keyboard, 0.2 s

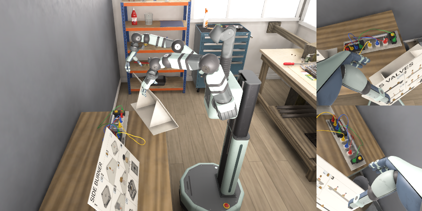R -166 650 1458, 35 94 -6, -87 30 -40, 81, tips 13 -10 103, 18 87 105, 3 89 105, -11 90 102. L -55 661 1194, 25 79 55, 79 -50 36, 81, tips 13 10 103, 17 -85 105, 3 -89 105, -11 -90 102. Base. Camera 1839, 0 55 84, 100 1 0

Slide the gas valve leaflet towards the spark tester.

R> d6 f24 s4 x5 thumb 0 8 1 index 0 -5 0 middle 0 -4 0 ring 0 -3 0 L> d8 f22 w7 x2 thumb 0 -3 1 index 0 5 2 middle 0 4 0 ring 0 4 0
